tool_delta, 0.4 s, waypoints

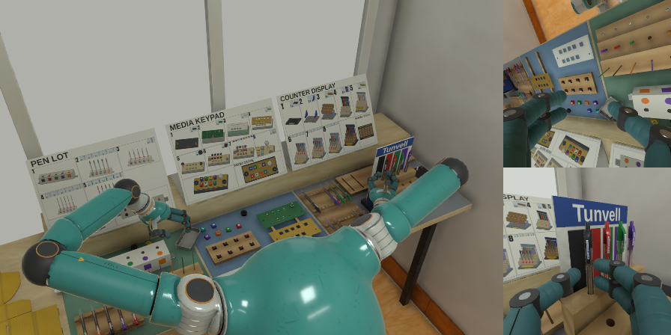R 480 1090 1299, 22 -3 97, 97 -1 -22, 15, tips 0 -16 145, 12 16 147, -12 15 147. L -223 1024 966, 44 86 23, -88 47 -7, 50, tips 0 34 145, 12 -33 147, -12 -32 146. Base. Camera 1259, 0 63 78, 100 0 0

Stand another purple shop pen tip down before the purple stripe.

R503436489493481532499t500500500i500500500m500500500 L500500500500500500501t500500500i500501500m500500500 B500500500
